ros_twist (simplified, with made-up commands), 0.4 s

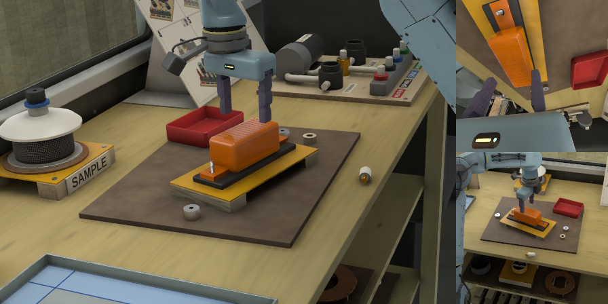R 561 -130 979, 1 0 -100, 97 -25 1, 63. Camera 97 807 1331, 42 -83 -38, -90 -43 -6

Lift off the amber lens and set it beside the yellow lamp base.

twist: {linear: {x: -0.001, y: 0.001, z: -0.030}, angular: {x: 0.00, y: 0.00, z: 0.00}}
gripper: {position: 0.063}
